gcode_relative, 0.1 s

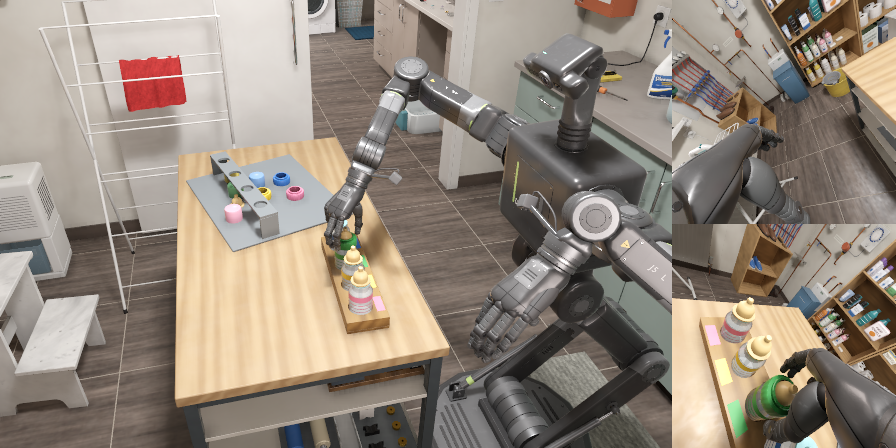R 468 -185 123, 0 0 -100, 82 57 0, 71, tips 15 4 124, 24 90 126, 6 90 125, -10 41 66, -21 39 59. L 349 397 317, 0 0 -100, -97 -25 0, 96, tips 15 12 123, 21 -106 124, 4 -106 125, -13 -107 122, -28 -104 102. Base. Camera 738 960 950, -17 -81 -55, -98 22 -2

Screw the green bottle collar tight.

T1 G91 G1 X0.0 Y0.0 Z0.0 A0.0 B0.0 C0.0 S60.8
T1 M100 (thumb) 0.0 1.3 0.0
T1 M100 (middle) 0.0 -1.3 0.0
